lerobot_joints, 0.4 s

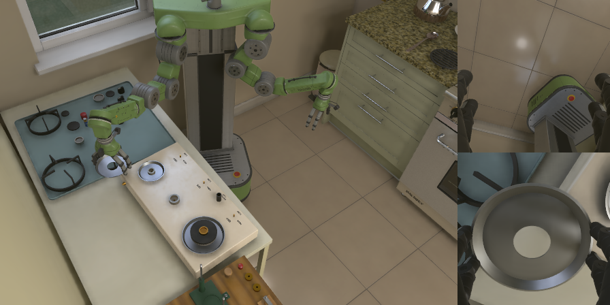R joints 34 31 71 16 107 162 14, 520 -497 918, 0 0 -100, 51 86 0, 122, tips 19 -72 147, 18 66 148, -18 67 147, -18 -70 146. L joints 65 -34 82 66 62 -151 129, 228 515 750, -1 0 -100, 66 -75 -1, 126, tips 18 74 147, 18 -74 147, -18 -74 147, -18 74 147. Torso joints 550. Base. Camera 1660 -265 2235, -64 14 -75, 18 98 3
{"right_j1.pos": 34.2, "right_j2.pos": 31.1, "right_j3.pos": 70.6, "right_j4.pos": 15.8, "right_j5.pos": 107.4, "right_j6.pos": 162.0, "right_j7.pos": 13.7, "right_grip.pos": 97, "right_thumb_x.pos": 18.5, "right_thumb_y.pos": -71.7, "right_thumb_z.pos": 146.5, "right_index_x.pos": 18.4, "right_index_y.pos": 66.2, "right_index_z.pos": 147.6, "right_middle_x.pos": -18.4, "right_middle_y.pos": 67.2, "right_middle_z.pos": 147.4, "right_ring_x.pos": -18.4, "right_ring_y.pos": -70.4, "right_ring_z.pos": 146.3, "left_j1.pos": 65.0, "left_j2.pos": -33.8, "left_j3.pos": 82.2, "left_j4.pos": 65.6, "left_j5.pos": 62.2, "left_j6.pos": -150.7, "left_j7.pos": 129.0, "left_grip.pos": 100, "left_thumb_x.pos": 18.4, "left_thumb_y.pos": 74.0, "left_thumb_z.pos": 146.6, "left_index_x.pos": 18.4, "left_index_y.pos": -74.1, "left_index_z.pos": 146.5, "left_middle_x.pos": -18.4, "left_middle_y.pos": -74.1, "left_middle_z.pos": 146.5, "left_ring_x.pos": -18.4, "left_ring_y.pos": 74.1, "left_ring_z.pos": 146.5, "t1.pos": 549.6, "forward.pos": 0.0, "left.pos": 0.0, "turn_left.pos": 0.0}

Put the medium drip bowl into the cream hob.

{"right_j1.pos": 23.7, "right_j2.pos": 36.5, "right_j3.pos": 62.0, "right_j4.pos": 19.6, "right_j5.pos": 105.9, "right_j6.pos": 164.0, "right_j7.pos": 22.3, "right_grip.pos": 85, "right_thumb_x.pos": 18.4, "right_thumb_y.pos": -60.0, "right_thumb_z.pos": 149.6, "right_index_x.pos": 18.4, "right_index_y.pos": 44.2, "right_index_z.pos": 151.6, "right_middle_x.pos": -18.4, "right_middle_y.pos": 43.2, "right_middle_z.pos": 151.0, "right_ring_x.pos": -18.4, "right_ring_y.pos": -41.9, "right_ring_z.pos": 151.1, "left_j1.pos": 65.1, "left_j2.pos": -33.9, "left_j3.pos": 82.2, "left_j4.pos": 65.5, "left_j5.pos": 62.2, "left_j6.pos": -150.7, "left_j7.pos": 129.0, "left_grip.pos": 100, "left_thumb_x.pos": 18.4, "left_thumb_y.pos": 74.0, "left_thumb_z.pos": 146.6, "left_index_x.pos": 18.4, "left_index_y.pos": -74.1, "left_index_z.pos": 146.5, "left_middle_x.pos": -18.4, "left_middle_y.pos": -74.1, "left_middle_z.pos": 146.5, "left_ring_x.pos": -18.4, "left_ring_y.pos": 74.1, "left_ring_z.pos": 146.5, "t1.pos": 549.5, "forward.pos": 0.2, "left.pos": 0.1, "turn_left.pos": 0.0}
